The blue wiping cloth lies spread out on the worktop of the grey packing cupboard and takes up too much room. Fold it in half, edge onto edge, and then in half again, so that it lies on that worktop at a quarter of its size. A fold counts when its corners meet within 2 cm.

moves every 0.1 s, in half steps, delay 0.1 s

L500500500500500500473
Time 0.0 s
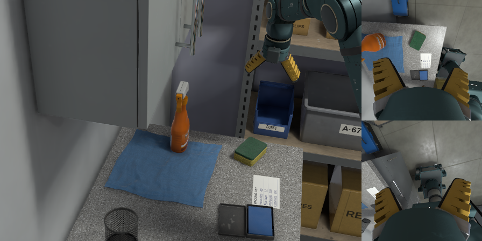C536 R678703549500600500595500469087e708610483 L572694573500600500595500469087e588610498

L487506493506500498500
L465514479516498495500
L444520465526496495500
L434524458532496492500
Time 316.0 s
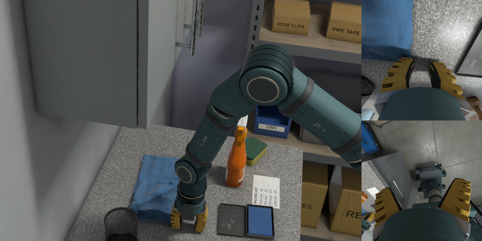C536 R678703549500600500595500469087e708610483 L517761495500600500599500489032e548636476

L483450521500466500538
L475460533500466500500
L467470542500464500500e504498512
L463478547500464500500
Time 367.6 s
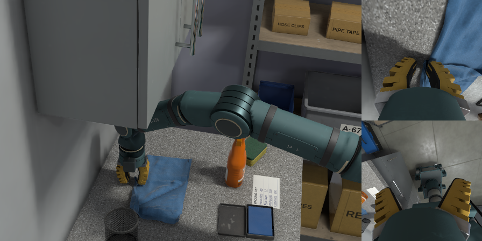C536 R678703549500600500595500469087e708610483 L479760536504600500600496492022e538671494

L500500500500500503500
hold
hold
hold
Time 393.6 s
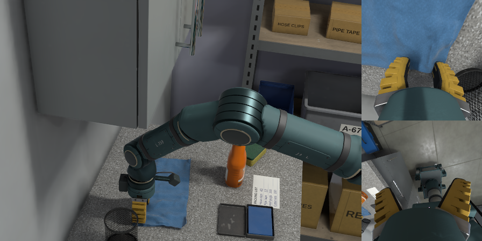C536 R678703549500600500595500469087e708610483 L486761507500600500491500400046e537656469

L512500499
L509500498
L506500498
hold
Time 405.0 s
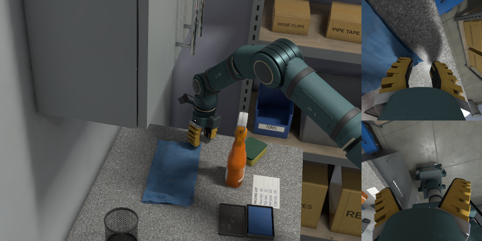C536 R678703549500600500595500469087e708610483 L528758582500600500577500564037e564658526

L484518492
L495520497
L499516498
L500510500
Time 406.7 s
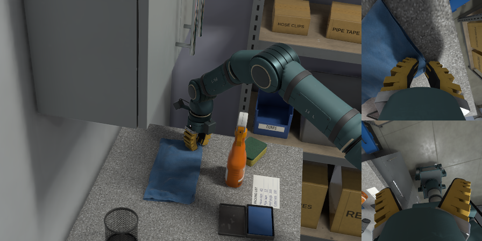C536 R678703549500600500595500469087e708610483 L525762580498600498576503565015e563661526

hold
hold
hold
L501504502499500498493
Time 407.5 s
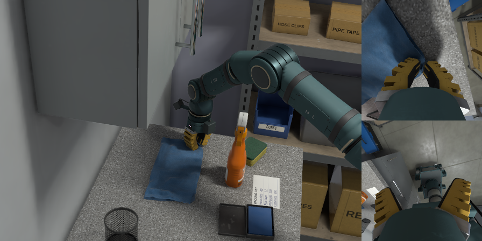C536 R678703549500600500595500469087e708610483 L525762581498600498576503565008e562661526

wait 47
L507502509502500499506
L514502517503500498500
L521502527505500496500
L522504531503500495516
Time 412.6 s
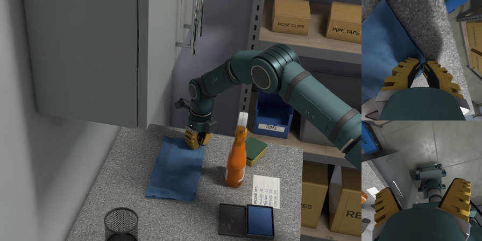C536 R678703549500600500595500469087e708610483 L526762582499600499576501565013e563661526

L526504536
L527506537
L529506540
L529506540
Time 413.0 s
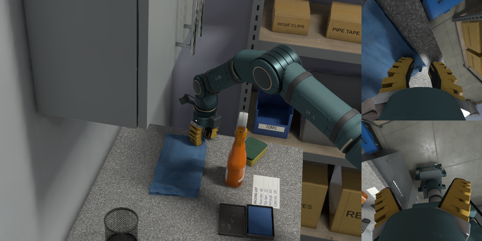C536 R678703549500600500595500469087e708610483 L530761589501600501576499565032e565664529

L529506540
L528506539
L527506537
L526506533
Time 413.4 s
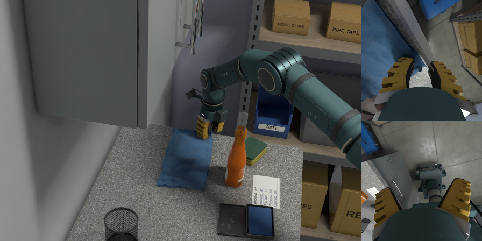C536 R678703549500600500595500469087e708610483 L536761597501600500576499565032e569667533

L521506527
L516506520
L509506511
hold
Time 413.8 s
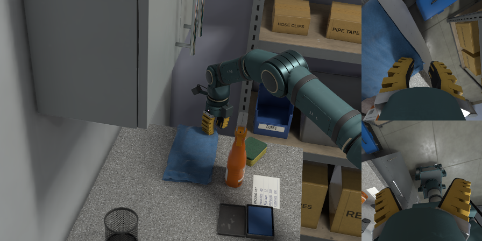C536 R678703549500600500595500469087e708610483 L540761602501600500576499565032e572671536

L501504502
hold
hold
hold
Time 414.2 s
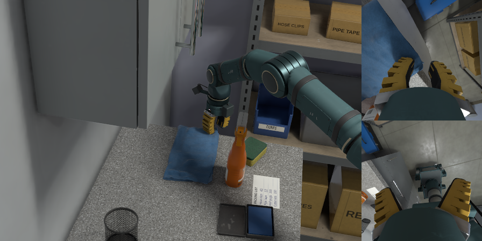C536 R678703549500600500595500469087e708610483 L540761603501600501576499565032e572671537

L503500500495502507500
L504496502490504516528
L507492505483506524500
L504492505480506529500
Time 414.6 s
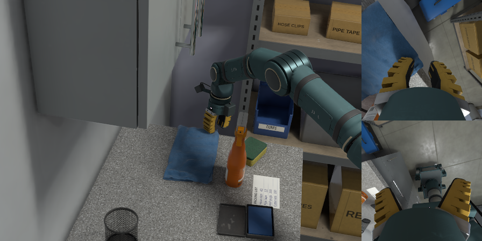C536 R678703549500600500595500469087e708610483 L541761603494600496577507563032e574671538

L505494503476506531500
L502494503476506531500
L504496502476506531500
L504496502476506531500
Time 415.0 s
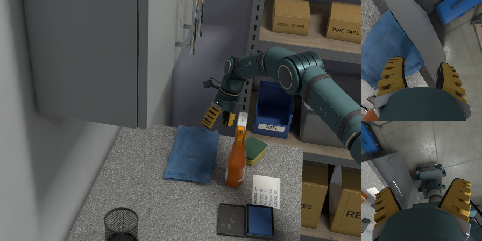C536 R678703549500600500595500469087e708610483 L542759604472594480575534556062e584674544

L503498500476506531500
L503500500478506530500
L502502499485504520500
hold
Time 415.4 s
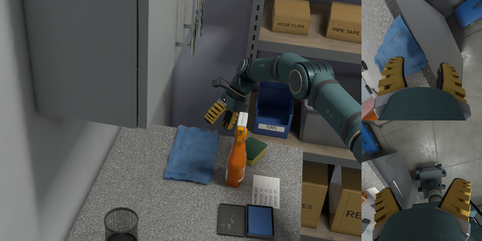C536 R678703549500600500595500469087e708610483 L542759604452582468568557546062e592682548

hold
hold
hold
L497510492500490500506
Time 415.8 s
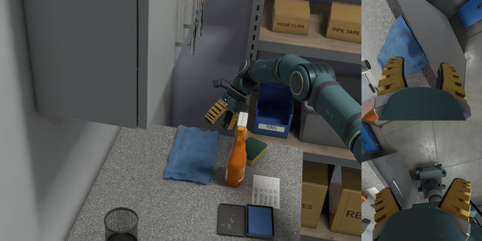C536 R678703549500600500595500469087e708610483 L542759604451581467567559545062e594683549

L492522486500480500500
L489532480500474500500
L489532483500476500500
L485522481500486500500
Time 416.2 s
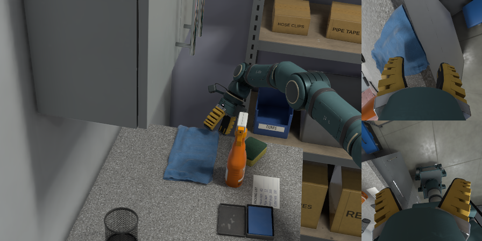C536 R678703549500600500595500469087e708610483 L541764601456581461560559554068e592690548

L482516481
L479504481
L482502481
L487498487
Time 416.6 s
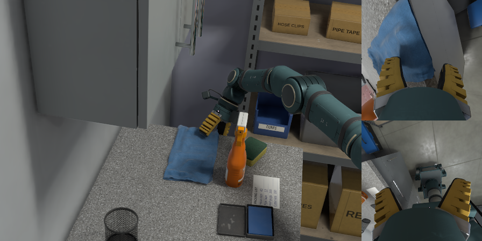C536 R678703549500600500595500469087e708610483 L537766597458581459558559556069e589692547

L492498493
L496494498
L500492503
L502488506
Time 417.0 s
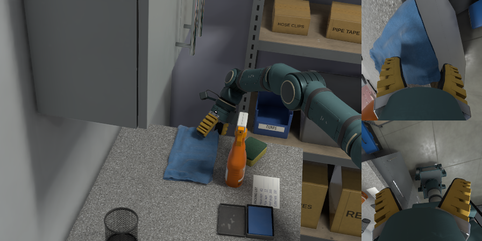C536 R678703549500600500595500469087e708610483 L535766596458581459558559556069e588689547

L503488508
L503486510
L503486510
L501484507
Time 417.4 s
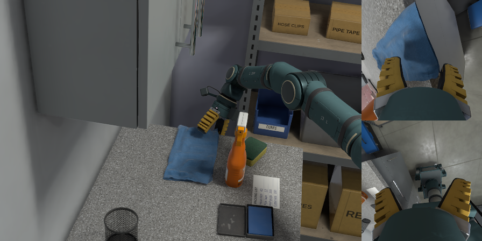C536 R678703549500600500595500469087e708610483 L536763598458581460558559556069e588689547

L500482503
L500482500
L500484497
L498484494
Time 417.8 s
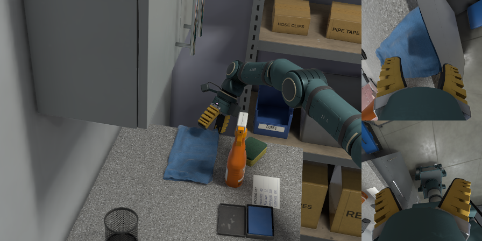C536 R678703549500600500595500469087e708610483 L536759598458581459558559556069e589687547

L497486490
L497486487
L499488486
L497492487
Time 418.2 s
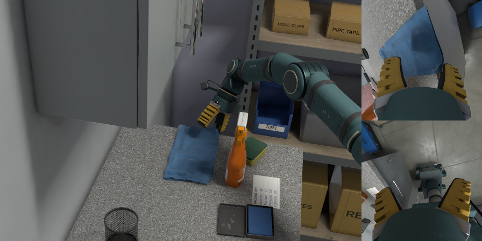C536 R678703549500600500595500469087e708610483 L536757596458581460558559556069e589681547

L497496487
hold
hold
hold
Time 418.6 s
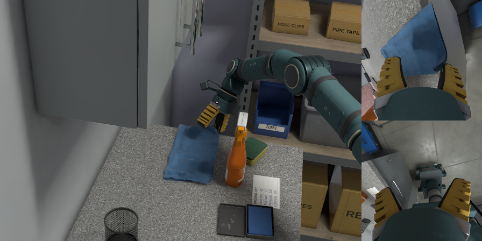C536 R678703549500600500595500469087e708610483 L535756594458581460558559556069e589677547

L505500503500500500488
L509500508500500500477
L510502513
L510504513500500500465
L510506513
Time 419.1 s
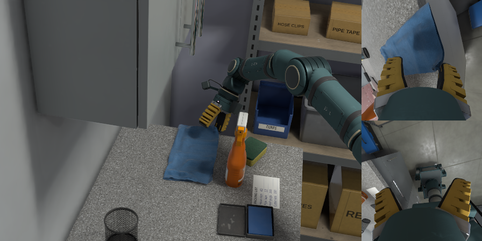C536 R678703549500600500595500469087e708610483 L537756596458581460558559556057e589678547

L510506513500500500487
L510508513
L507508512
L505506509
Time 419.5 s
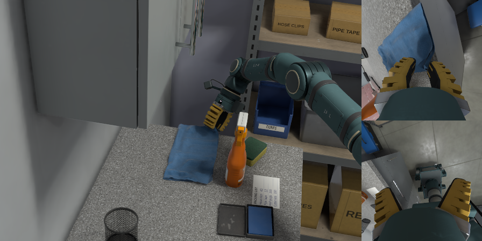C536 R678703549500600500595500469087e708610483 L539757598458581459558559556027e590682548

hold
hold
hold
hold
L495500504
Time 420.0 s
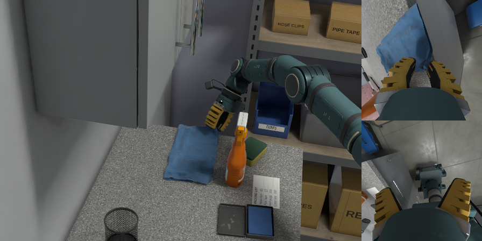C536 R678703549500600500595500469087e708610483 L539758599458581459558559556026e591684548

L491500507
L486502508
L488502507
L493502501
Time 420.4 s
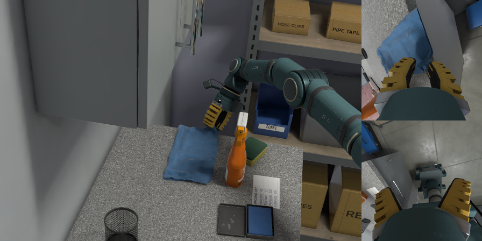C536 R678703549500600500595500469087e708610483 L538758600458581460558559556026e590689548

L502502493
L507500489
L507498489
L501500494
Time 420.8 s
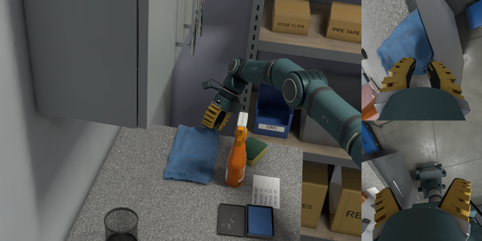C536 R678703549500600500595500469087e708610483 L538758600458581459558559556026e590687548

L493502501
L489502506
L489500506
L494500502
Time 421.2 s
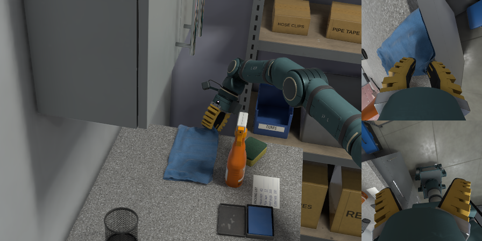C536 R678703549500600500595500469087e708610483 L537758599458581460558559556026e589687547

L499500496
L504500492
L505500491
hold
